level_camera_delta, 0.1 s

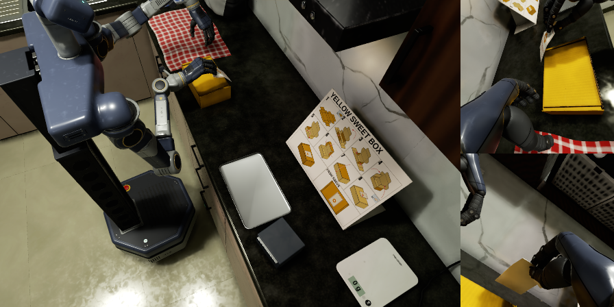R -77 885 996, 74 52 41, 45 -85 26, 0, tips 15 42 124, 22 52 125, 4 53 125, -12 46 121, -28 50 109. L -141 895 1208, -13 99 3, -79 -12 60, 70, tips 15 -4 124, 21 -89 126, 4 -89 125, -13 -89 122, -27 -91 108. Base. Camera 1067, 0 84 54, 100 0 0

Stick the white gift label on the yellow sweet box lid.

R468503542502504497501t501513495i499490496m500496498r500500500l500500500 L500500500500500500501t500500500i500500500m500500500r500500500l500500500 B500500500
